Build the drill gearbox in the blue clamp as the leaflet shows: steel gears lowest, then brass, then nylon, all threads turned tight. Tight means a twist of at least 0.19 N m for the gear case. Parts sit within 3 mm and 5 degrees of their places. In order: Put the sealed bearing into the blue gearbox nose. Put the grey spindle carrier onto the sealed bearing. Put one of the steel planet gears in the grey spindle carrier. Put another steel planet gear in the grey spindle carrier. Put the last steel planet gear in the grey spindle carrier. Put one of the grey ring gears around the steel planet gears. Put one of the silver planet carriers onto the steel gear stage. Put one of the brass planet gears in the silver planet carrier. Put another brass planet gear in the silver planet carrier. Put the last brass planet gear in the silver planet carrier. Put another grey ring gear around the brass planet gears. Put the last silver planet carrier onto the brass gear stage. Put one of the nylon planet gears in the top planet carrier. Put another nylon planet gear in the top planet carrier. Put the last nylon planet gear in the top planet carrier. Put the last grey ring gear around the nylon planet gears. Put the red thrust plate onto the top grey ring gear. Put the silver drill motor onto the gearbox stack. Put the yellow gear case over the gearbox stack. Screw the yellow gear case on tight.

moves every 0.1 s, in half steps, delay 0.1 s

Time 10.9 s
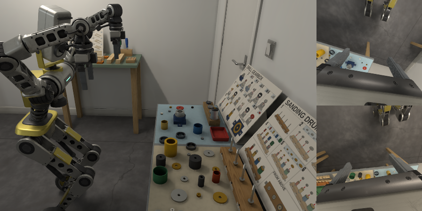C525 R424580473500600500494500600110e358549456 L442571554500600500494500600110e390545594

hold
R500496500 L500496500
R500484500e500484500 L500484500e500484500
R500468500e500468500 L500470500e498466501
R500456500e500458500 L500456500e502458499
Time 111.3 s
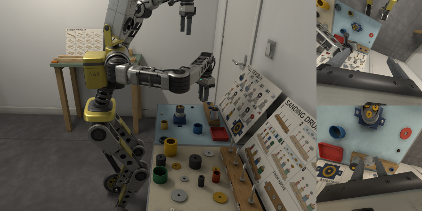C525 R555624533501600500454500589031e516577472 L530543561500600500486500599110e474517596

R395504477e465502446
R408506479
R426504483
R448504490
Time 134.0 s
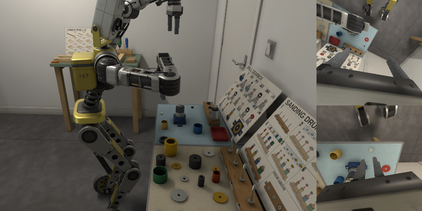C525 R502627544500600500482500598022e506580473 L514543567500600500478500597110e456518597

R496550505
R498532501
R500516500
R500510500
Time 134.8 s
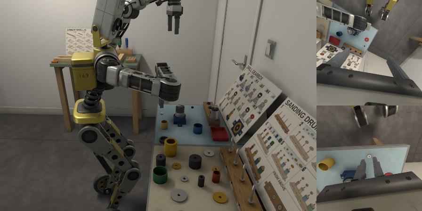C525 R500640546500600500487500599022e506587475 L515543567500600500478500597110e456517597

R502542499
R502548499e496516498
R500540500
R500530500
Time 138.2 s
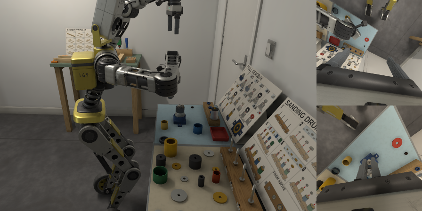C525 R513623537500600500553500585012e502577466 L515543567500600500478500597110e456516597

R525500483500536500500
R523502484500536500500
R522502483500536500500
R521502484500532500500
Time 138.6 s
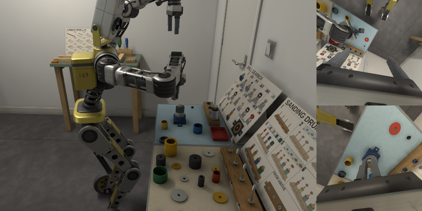C525 R518623533500600500574500567012e501578464 L515543567500600500478500597110e456516597

R518502487500528500500
R513502490500520500500
R508500493500512500500e499490494
R504500495500508500500e498490497
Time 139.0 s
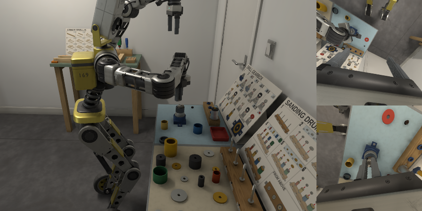C525 R522623530500600500586500552012e500578462 L515543567500600500478500597110e456516597

R503500498e499498498
R502500499500502500500
hold
hold
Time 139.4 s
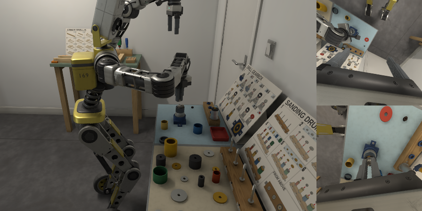C525 R523623529500600500588500547012e500577461 L515543567500600500478500597110e456517597

R502512499
R501522497
R499522498
R500516500
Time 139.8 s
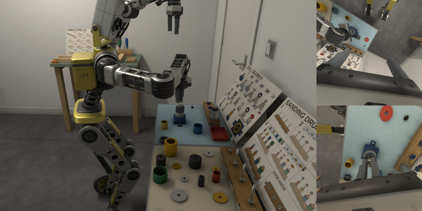C525 R523625529500600500588500547012e499578461 L514543567500600500478500597110e456517597

R500512500
R500512500
R500508500
R500504500
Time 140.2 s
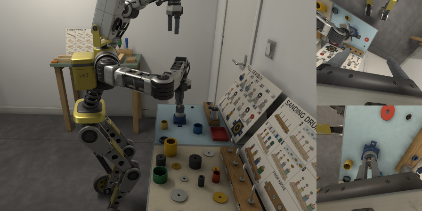C525 R523629529500600500588500547012e499579461 L515543567500600500478500597110e456517597

hold
hold
R500500500500500500540
R500500500500500500540
R500500500500500500540
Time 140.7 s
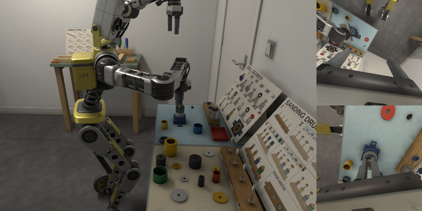C525 R523629529500600500588500547014e499579461 L515543567500600500478500597110e456517597

R500500500500500500513
hold
hold
R500496500
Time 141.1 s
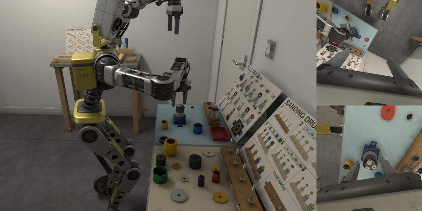C525 R523629529500600500588500547058e499579461 L515543567500600500478500597110e456517597

R500484500
R498472497
R489472476500494500500
R482480453500486500500
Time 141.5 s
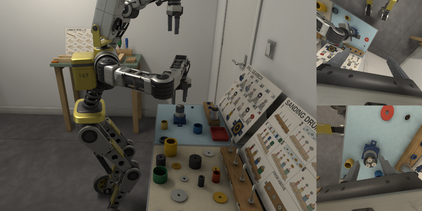C525 R522625528500600500588500548058e499578461 L515543567500600500478500597110e456517597

R474488434500476500500
R470496427500468500500
R465500419500464500500
R463500411500464500500
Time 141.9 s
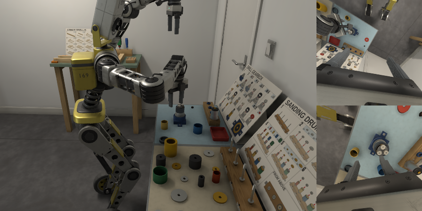C525 R516623514500600500577499564058e490577450 L515543567500600500478500597110e456517597

R462500404500464500500
R461500407498464501500
R464504412498462501500
R467510418498464501500
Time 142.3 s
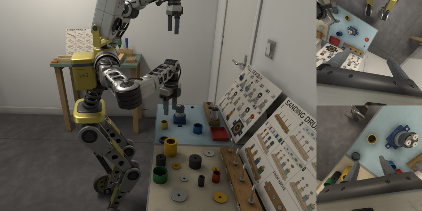C525 R508623494501600500557499582058e469577437 L514543567500600500478500597110e456517597

R471528429500470500500
R477546444500476500500
R485558462498486501500
R493558479
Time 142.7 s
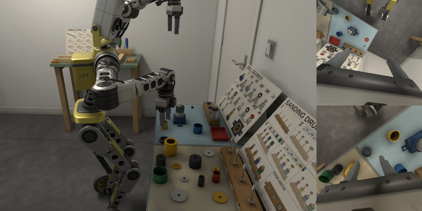C525 R503631480501600501539499592058e451575431 L514542567500600500478500597110e456517597

R498546492
R499530498
R500516500
R500508500
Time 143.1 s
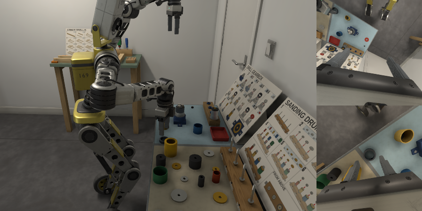C525 R502639478500600500538500592058e449575431 L515543567500600500478500597110e456517597

R500504500
hold
hold
R500520500
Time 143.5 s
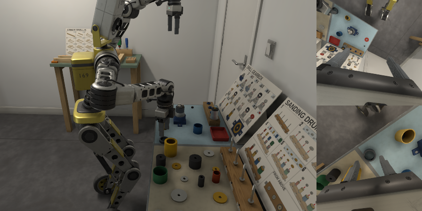C525 R502640478500600500539500592058e449575431 L515543567500600500478500597110e456517597

R501540502
R501544502
R500538500
R500530500
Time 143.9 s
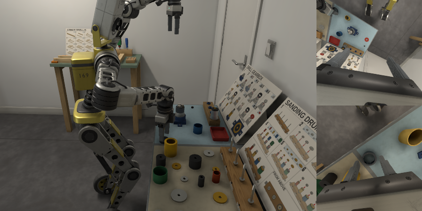C525 R502647479500600500538500592058e451575431 L515543567500600500478500597110e456517597

R500522500
hold
R500504500
hold
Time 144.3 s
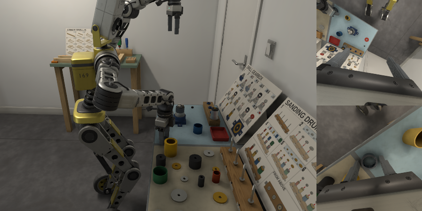C525 R502651479500600500539500592058e452575431 L515543567500600500478500597110e456517597

R500500500
R500500500500500500460
R500500500500500500460
R500500500500500500460
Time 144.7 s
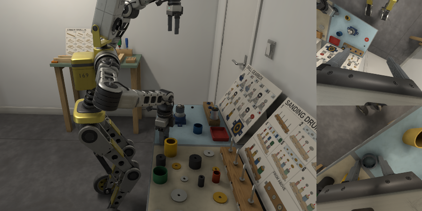C525 R502652479500600500539500592045e452575431 L515543567500600500478500597110e456517597

R500500500500500500490
R500496500500500500490
R500484500500500500490
R500466500
R500442500
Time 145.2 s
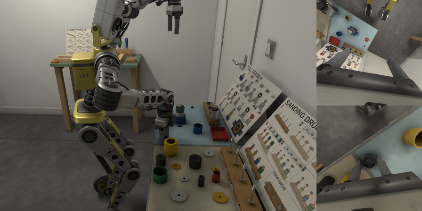C525 R502650479500600500539500592045e452575431 L515543567500600500478500597110e456517597

R501420502
R506408510
R511408524501498502500
R518426540501488502500
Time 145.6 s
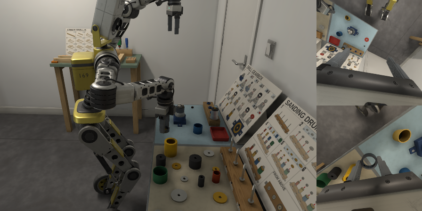C525 R502635479501600500539500592045e449574431 L514542567500600500478500597110e456517597

R526450554500476500500
R534474572500468500500
R540492586500464500500e605504539 Le500498500
R544500593500464500500
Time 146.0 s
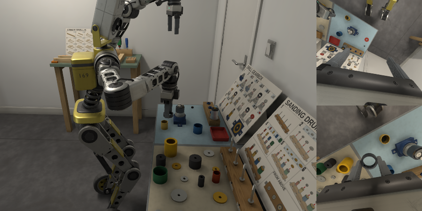C525 R508623491500600500524500597045e463576434 L514542567500600500478500597110e456517597

R546500593499466498500
R542504594500466500500
R542504589502466499500
R536502576502470499500
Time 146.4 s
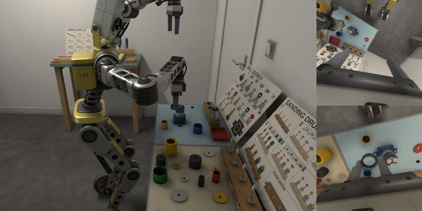C525 R517623511500600499498501600045e486577447 L515543567500600500478500597110e456517597

R526502559502478499500
R518502540502486499500
R512500525500490500500
R505500513500494500500
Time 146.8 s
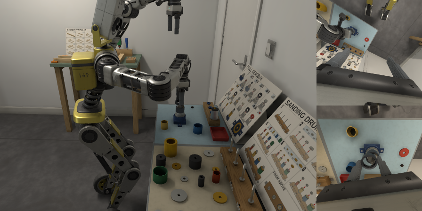C525 R523624524500600500481500598045e496578457 L515543567500600500478500597110e456517597

R504500507
hold
hold
hold
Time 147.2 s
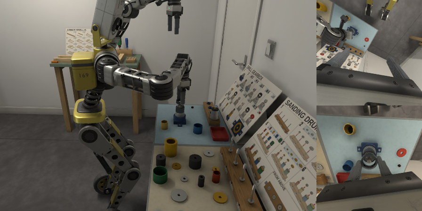C525 R524624526500600500478500598045e498578459 L515543567500600500478500598110e456517597

R500508500
R498518501
R500520500
R500516500
R500516500
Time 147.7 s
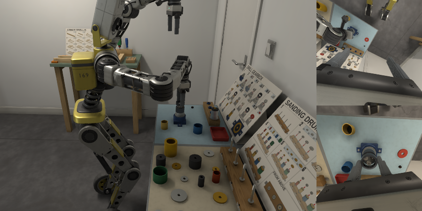C525 R524627526500600500478500598045e498579459 L515543567500600500478500597110e456517597

R500518500
hold
hold
R500500500
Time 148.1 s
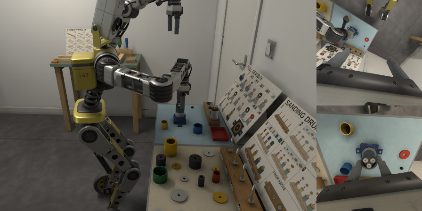C525 R524630526500600500478500598045e498581459 L515543567500600500478500597110e456517597

hold
R500500500500498500513
hold
R500500500500500500500
hold
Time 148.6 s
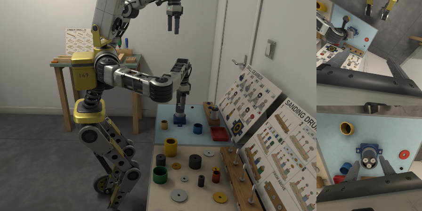C525 R524630526500600500478500597058e498581459 L515543567500600500478500597110e456517597

R500498500
R500480500
R500462504500498500500e505478504
R503464530500492500500
R505476562500482500500
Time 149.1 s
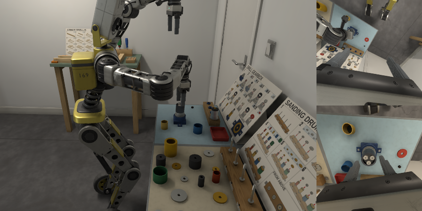C525 R524625527500600500476500597058e498579459 L514543567500600500478500598110e456517597

R511490588500474500500
R512498601500468500500
R510500607500466500500
R510504607500468500500
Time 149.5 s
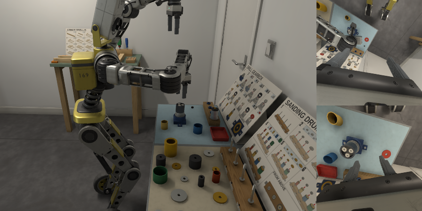C525 R526623543500600500460500592058e507577475 L515543567500600500478500597110e456517597

R511526593502470499500
R508550574502474499500e512516562
R505564545
R503566521
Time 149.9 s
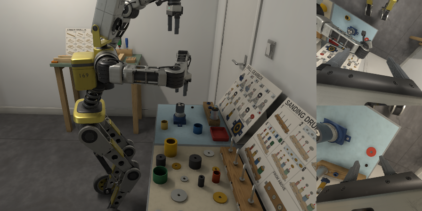C525 R528630564500600500440500580058e512579493 L514543567500600500478500597110e456517597

R501552506
R501532502
R500518500
R499510498500498500500
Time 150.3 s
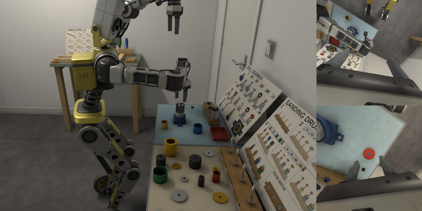C525 R529639566500600500440500580058e512584496 L514543567500600500478500598110e456517597

hold
R500502500500500500500
hold
hold
R500522500
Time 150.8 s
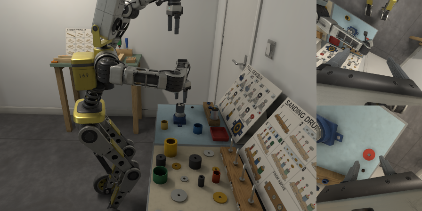C525 R529640566500600500439500580058e512585496 L515543567500600500478500597110e456517597

R500542500
R502548499
R502540499
R500532500
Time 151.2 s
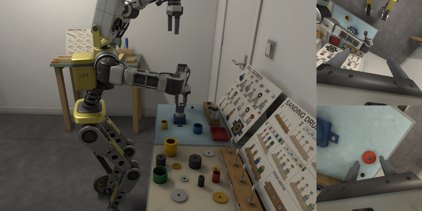C525 R529648566500600500439500580058e512589496 L515543567500600500478500597110e456517597

R500524500
R500512500
hold
hold
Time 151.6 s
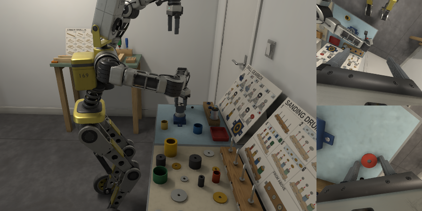C525 R529652566500600500439500579058e511591496 L515543567500600500478500597110e456517597

R500500500500500500460
R500500500500500500460
R500500500500500500460
R500500500500500500490
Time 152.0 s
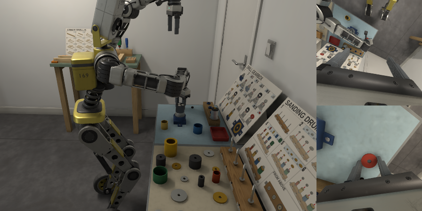C525 R529652566500600500439500579044e511591496 L515543567500600500478500597110e456517597

R500492500500500500490
R500476500500500500490
R500452500e504472500
R500430500e505460497
R500414496e505456497
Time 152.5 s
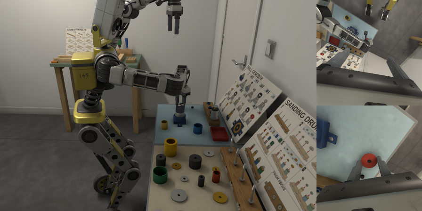C525 R529647566500600500439500580044e512588496 L515543567500600500478500598110e456517597

R500406491e504452495
R498410476
R494422453
R492448426
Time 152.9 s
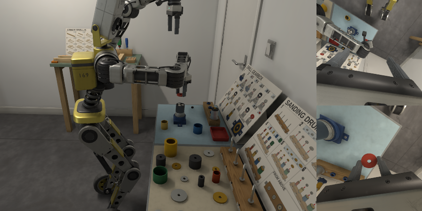C525 R529628563500600500439500579044e512579493 L515543567500600500478500597110e456517597

R491478408
R490498402
R489504400
R490504409498502501500
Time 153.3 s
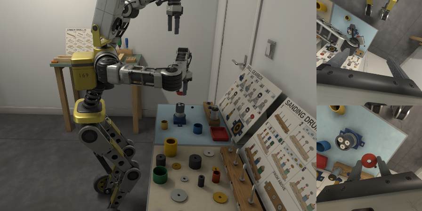C525 R527621545500600501439500579044e508577476 L515543567500600500478500598110e456517597

R491504427
R494502448
R497502467
R498502480
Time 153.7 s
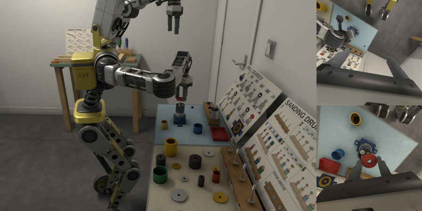C525 R525622529500600500440500580044e500578462 L514543567500600500478500597110e456517597

R500500488
R501500493
hold
hold
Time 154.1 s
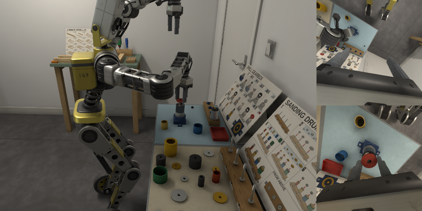C525 R524622526500600500440500580044e498578460 L515543567500600500478500597110e456517597

hold
R498514501
R498528501
R500528500
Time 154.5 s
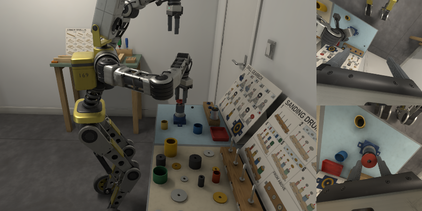C525 R524624526500600500440500580044e498578460 L514543567500600500478500597110e456517597

R501516502
R500506500
R500502500
hold
hold
